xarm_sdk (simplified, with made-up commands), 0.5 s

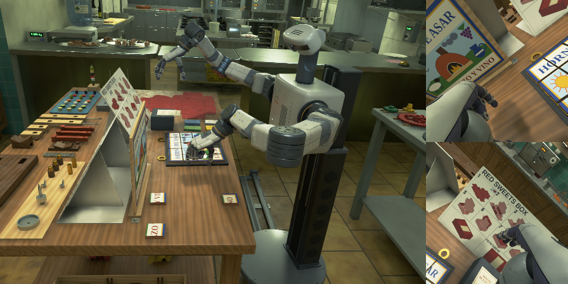R 534 -324 279, 0 0 -100, 100 0 0, 96, tips 15 -12 123, 21 106 124, 4 106 125, -13 107 122, -28 104 102. L 483 100 68, 7 -1 -100, -99 13 -7, 40, tips 15 -9 125, 15 -84 125, 7 -44 74, -10 -40 66, -21 -39 60. Base. Camera 718 1161 667, -24 -87 -43, -97 23 6
right.set_servo_cartesian([534.2, -323.6, 279.0, 180.0, 0.0, 90.0])
right.set_gripper_position(850)
right.move_thumb(14.9, -12.0, 123.1)
right.move_index(21.1, 105.6, 124.2)
right.move_middle(3.9, 106.3, 125.3)
right.move_ring(-12.6, 106.7, 121.6)
right.move_little(-28.1, 104.4, 102.2)
left.set_servo_cartesian([483.0, 100.1, 68.2, -175.9, 0.1, -97.2])
left.set_gripper_position(355)
left.move_thumb(15.2, -8.8, 124.6)
left.move_index(14.7, -84.3, 125.5)
left.move_middle(6.6, -43.6, 73.8)
left.move_ring(-9.7, -40.3, 66.0)
left.move_little(-21.4, -39.2, 59.7)
base.move(0.0, 0.0, 0.0)

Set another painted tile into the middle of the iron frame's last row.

right.set_servo_cartesian([534.4, -323.8, 279.0, 180.0, 0.0, 90.0])
left.set_servo_cartesian([552.9, 209.0, 68.5, -177.4, -0.2, -97.8])
left.set_gripper_position(354)
left.move_index(14.7, -84.2, 125.5)
left.move_middle(6.6, -43.6, 73.9)
left.move_ring(-9.7, -40.3, 66.2)
left.move_little(-21.1, -39.3, 59.0)
base.move(0.0, 0.2, 0.0)
